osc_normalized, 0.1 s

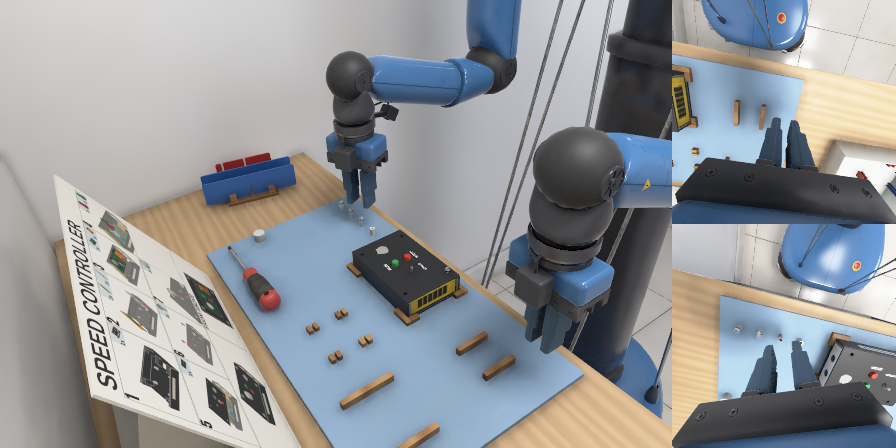R 374 -206 75, 0 0 -100, -40 91 0, 24. L 391 213 95, 0 0 -100, 1 100 0, 12. Camera 774 460 566, -37 -73 -57, -85 52 -10

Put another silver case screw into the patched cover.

[0.000, -0.007, -0.039, -0.003, -0.001, 0.025, 0.50, 0.000, 0.000, 0.000, 0.000, 0.000, 0.000, 0.75]
